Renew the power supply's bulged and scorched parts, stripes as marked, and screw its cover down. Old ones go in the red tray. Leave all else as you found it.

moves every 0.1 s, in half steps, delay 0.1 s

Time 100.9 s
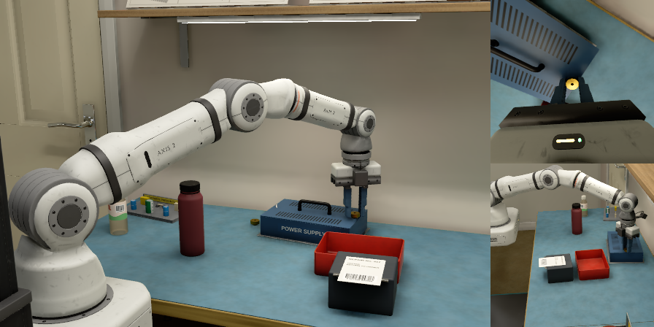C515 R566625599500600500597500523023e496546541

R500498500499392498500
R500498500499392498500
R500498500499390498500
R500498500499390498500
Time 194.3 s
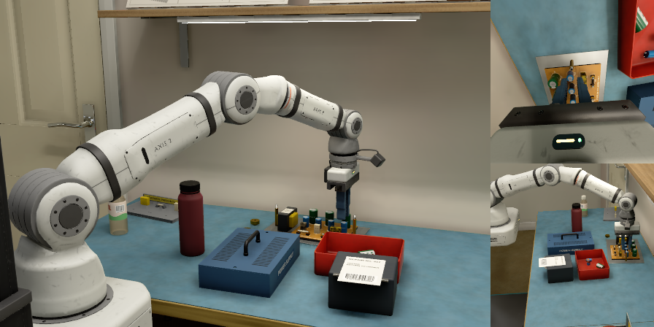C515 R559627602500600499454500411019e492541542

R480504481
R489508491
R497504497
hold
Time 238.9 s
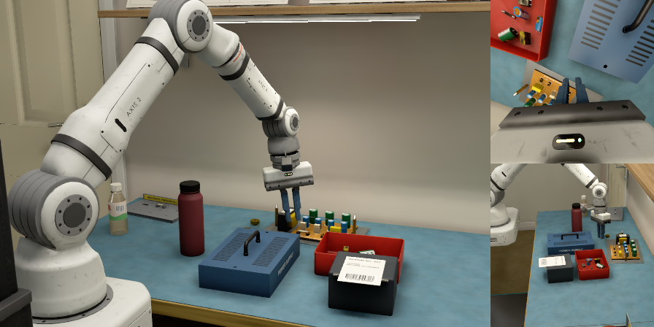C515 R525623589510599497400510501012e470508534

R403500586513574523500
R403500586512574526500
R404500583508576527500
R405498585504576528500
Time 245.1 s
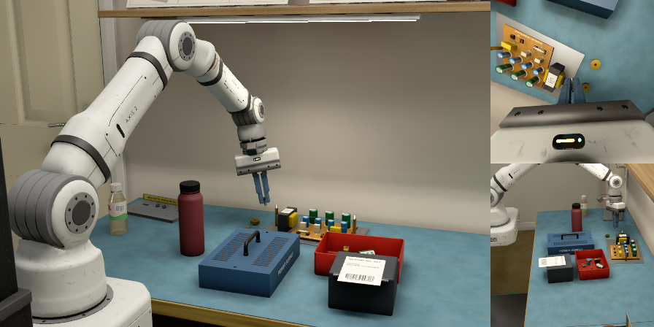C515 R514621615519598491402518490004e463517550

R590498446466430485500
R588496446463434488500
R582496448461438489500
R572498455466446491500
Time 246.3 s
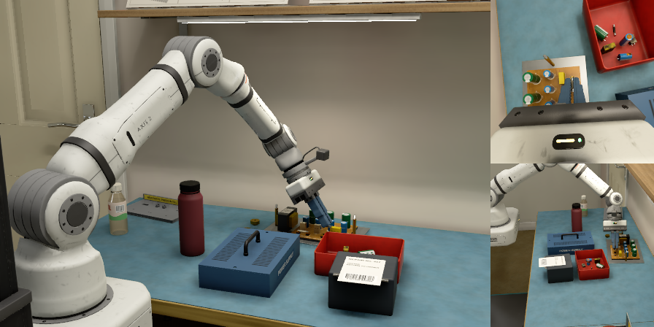C515 R549630594548584475454500411004e475526548

R500504500
hold
hold
R505504496
R509508495
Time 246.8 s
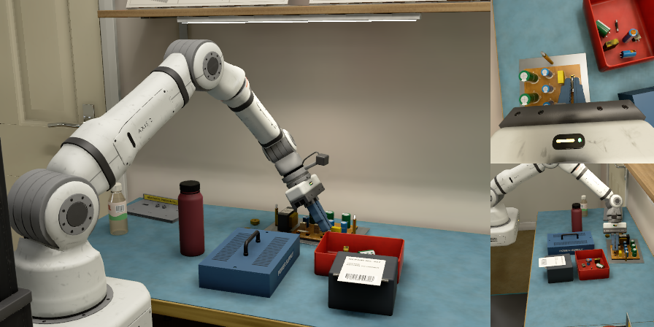C515 R549632594548584475454500411004e475527549

R507510496
R502510499
R500508500
R500508500
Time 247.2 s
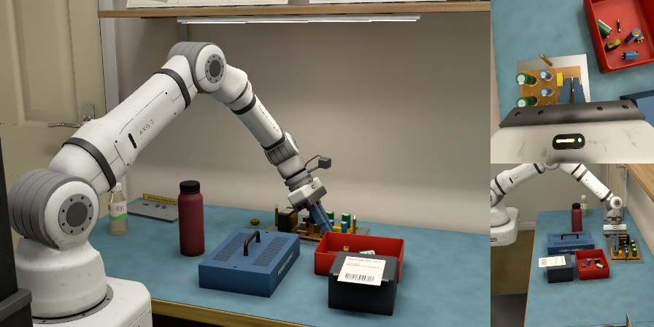C515 R550634593548584475454500411004e476528549

R500510500
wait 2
R500506500
R498504501
R498502501
R498500501
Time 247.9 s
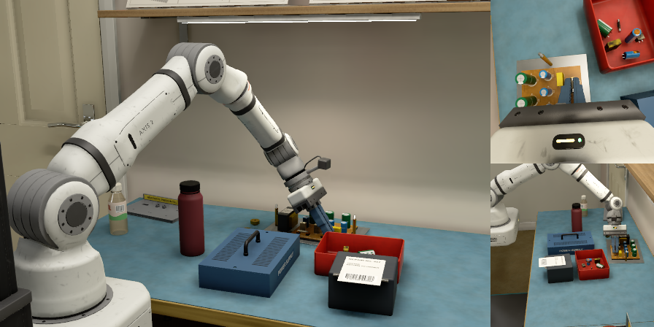C515 R550634593548584475454500411004e476529549

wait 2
R498506501
R500514500
R500522500
R500526500
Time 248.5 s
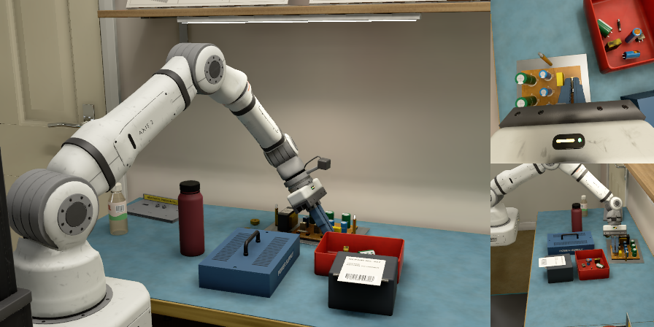C515 R550635593549584475454500411004e477529549

R500524500
hold
R502518499
R502514499
R502508499
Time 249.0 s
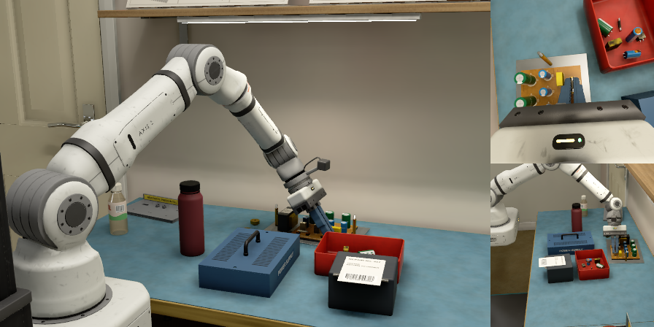C515 R550635593549583475454500411004e477529550

R502504499
R502502499
hold
hold
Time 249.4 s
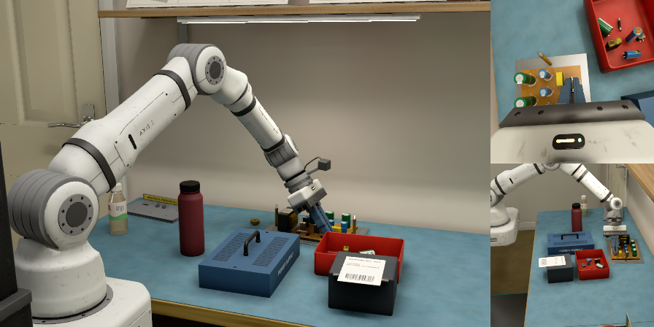C515 R550635593548584475454500411004e477529549

R502502499500500500510
R502502499500500500508
hold
hold
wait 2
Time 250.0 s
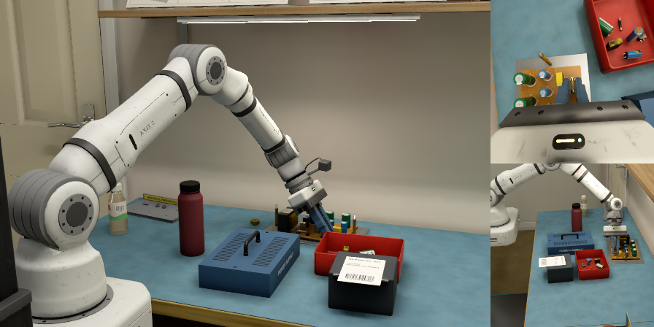C515 R550635593548584475454500411012e477529549

R500492500
R498482501
R498462499
R499438498
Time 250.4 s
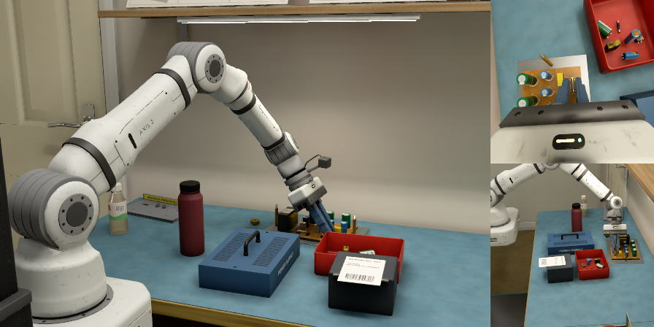C515 R550633593548584475454500411012e476528549

R494426495502504501522
R486424488509510502500
R474438476515520502500
R460462466522530504500
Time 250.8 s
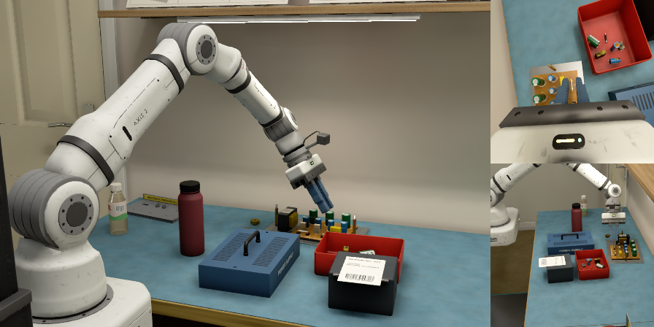C515 R548617591547585476449504414019e473519544

R444484454528542508500
R431496444533552511500
R422500436535560512500
R419502433534566515500
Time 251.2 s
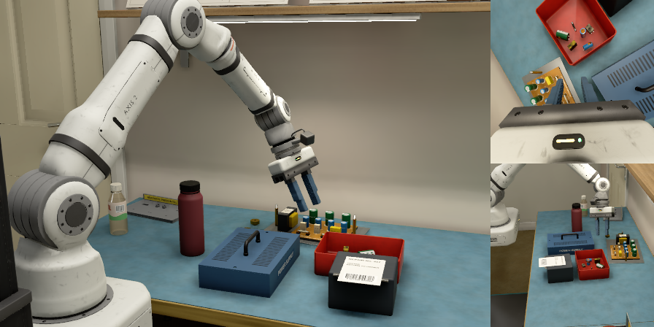C515 R535614581534592482423517438034e468506535

R419504433532568515500
R419504433528568517500
R420502434525566520500
R425500439521562521500
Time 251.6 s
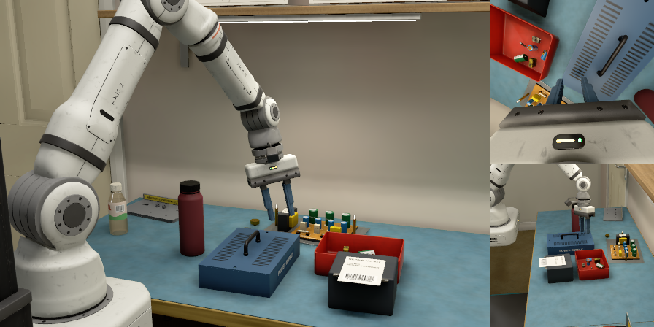C515 R517614566517598491402516488034e461495522

R436500448516554518500
R448502459511544515500
R462502470506532513500
R477500480505522509500
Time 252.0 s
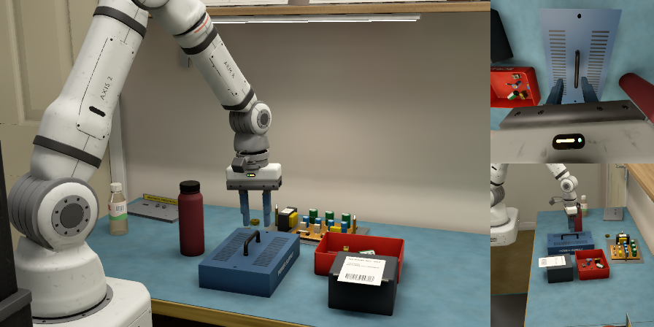C515 R504615556503600499404503527034e457488512

R488500487502512506500
R494500494501504502500
hold
hold
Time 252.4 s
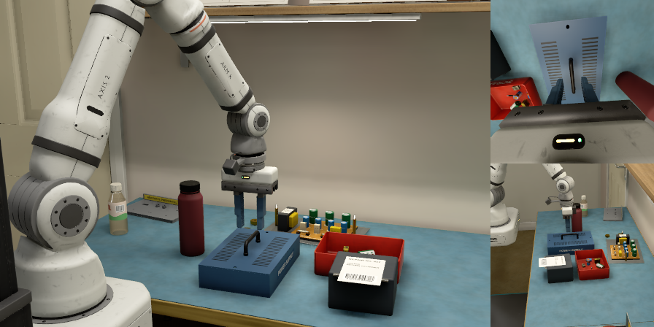C515 R502615553500600500406500535034e455487510

hold
R501512502
R501526502
R500538500
R500542500
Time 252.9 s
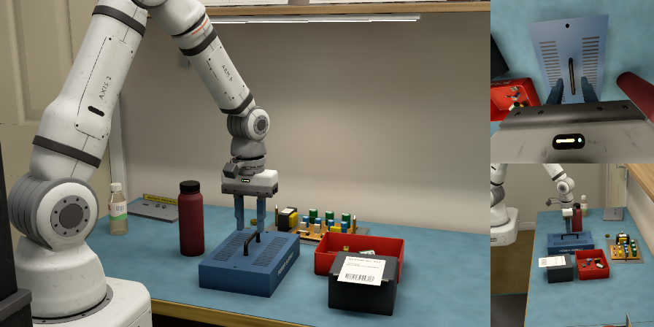C515 R502617554500600500406500535034e457488511

R500536500
R500528500
R499514498
R499504498
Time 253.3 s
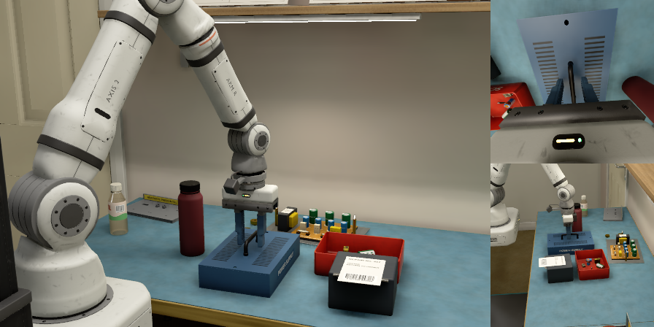C515 R502625554500600500406500535034e461491515

hold
R500500500500500500466
hold
hold
hold
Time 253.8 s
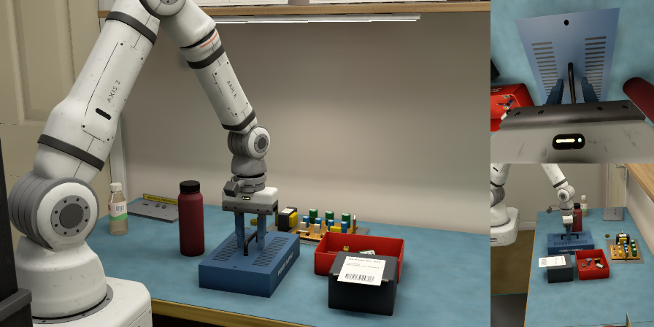C515 R502626553500600500406500535034e461492516

hold
hold
hold
hold
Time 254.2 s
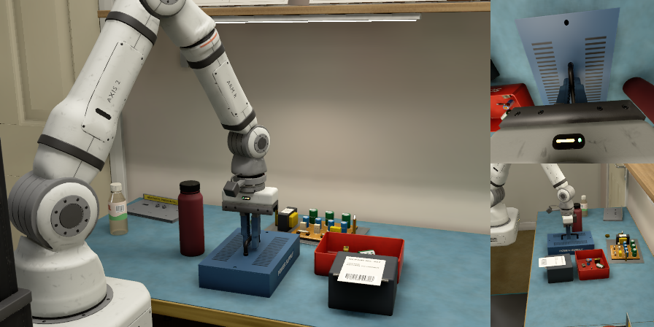C515 R502626553500600500406500535008e461492516

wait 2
R500486500
R500470500
R500446500
R501426502
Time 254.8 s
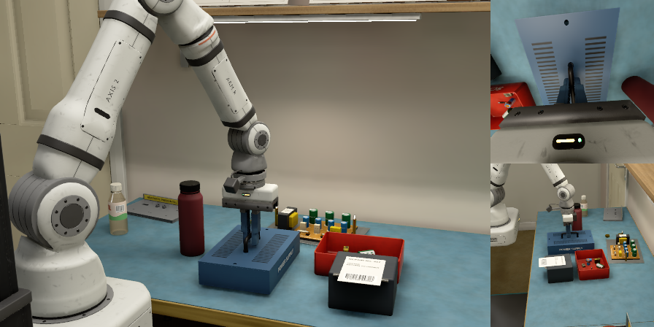C515 R502623553500600500406500535008e460490514

R505420509500494500500
R513428517500486500500
R527452536500474500500
R541474552500462500500
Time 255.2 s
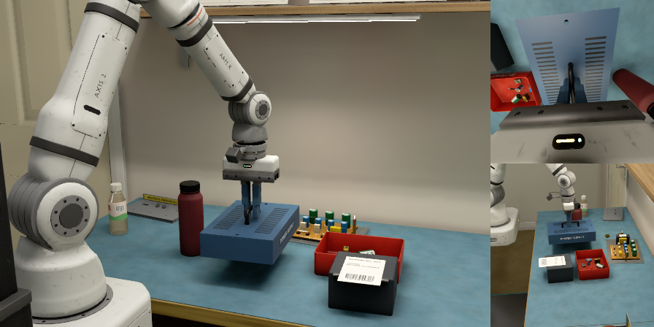C515 R503607555500600500404500530008e453486508

R555492571499448498500
R563498585499438498500
R568498592500434500500
R571498596500432500500
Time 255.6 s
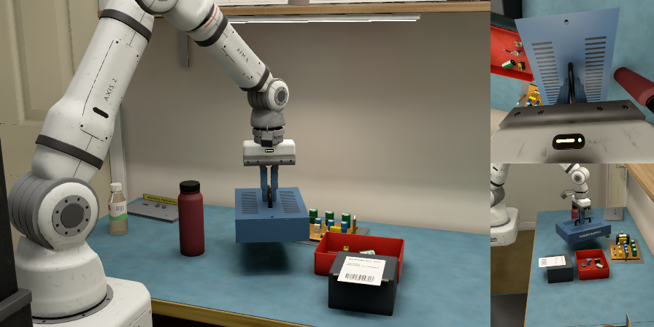C515 R514604570500600499400500492008e460492517

R573500595502430499500
R572500593502430499500
R569498590501434498500
R563498583501438498500
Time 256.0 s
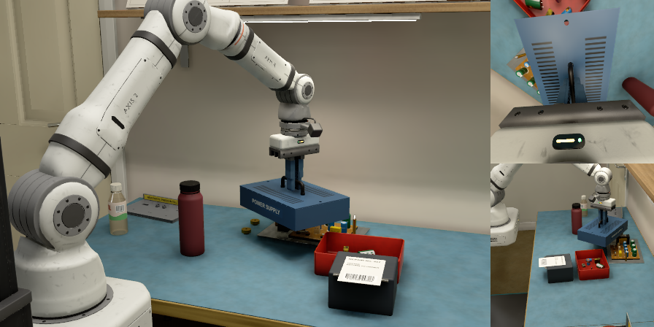C515 R530604591499600499418499443008e472506530

R553498572502448499500
R544500556502460499500
R530508537501472498500
R517520520501484498500
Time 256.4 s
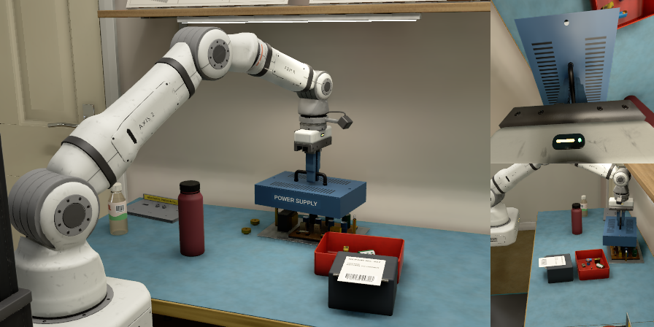C515 R542605607499600499447499415008e480522541

R507534508500494500500
R502544501
R500548500
R500542500502500499500
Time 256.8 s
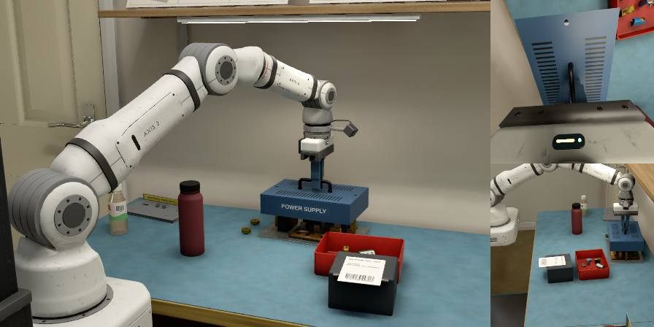C515 R544612610500600499454499411008e483529544

R500536500
R499526498
R498514499
hold
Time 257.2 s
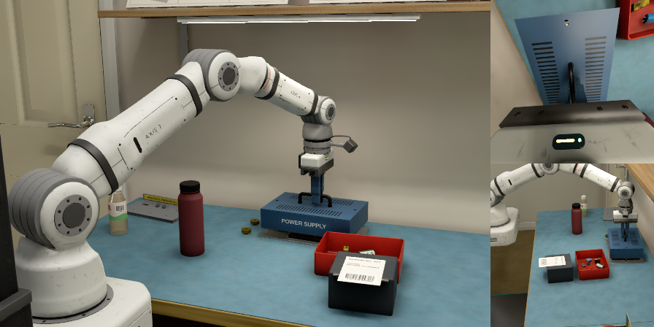C515 R544621610500600500454500411008e484532545

hold
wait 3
R500496500
hold
R499496498
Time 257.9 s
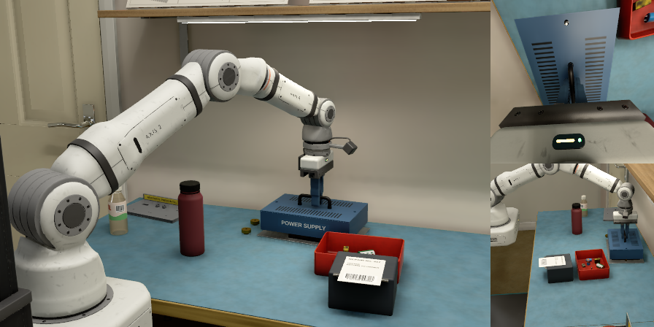C515 R544621610500600500454500411008e484532545

hold
hold
R500504500
R498508501500498500500
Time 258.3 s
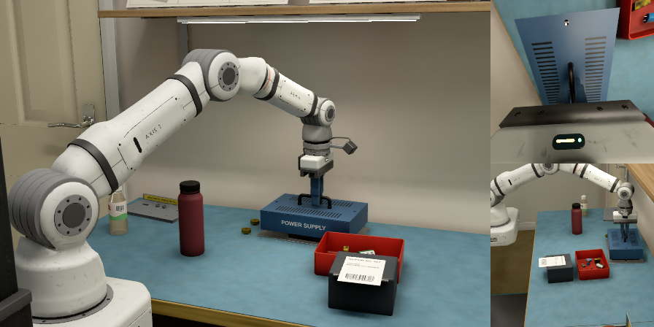C515 R544621609500600500454500411008e484532545

R498512501
R500510500
R499510498
R499508498
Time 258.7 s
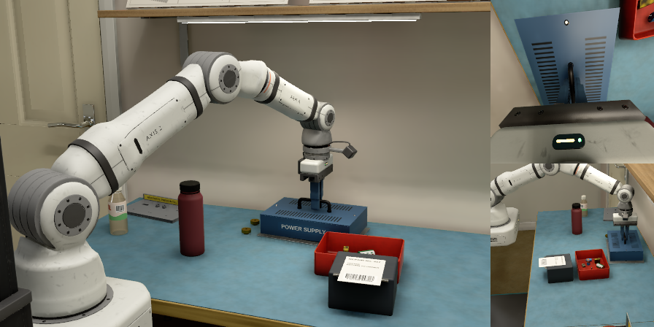C515 R544624610500600500454500411008e484533545

R500504500
R500502500
hold
hold
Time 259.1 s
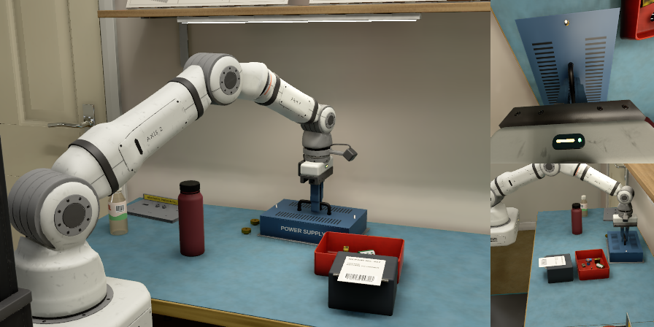C515 R544625610499600500454500411008e485533546

R500500500499500498526
hold
hold
hold
hold
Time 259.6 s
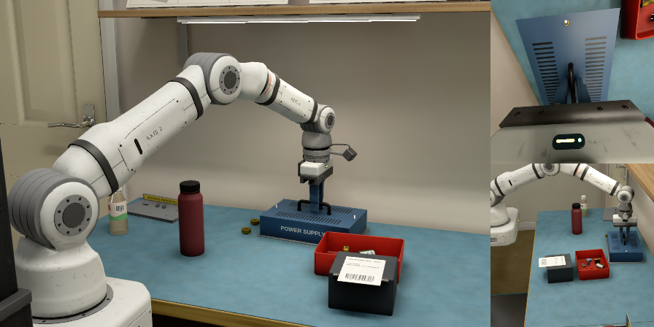C515 R544625610500600500454500411021e484533546

hold
R499498498
R499486498
R500470500
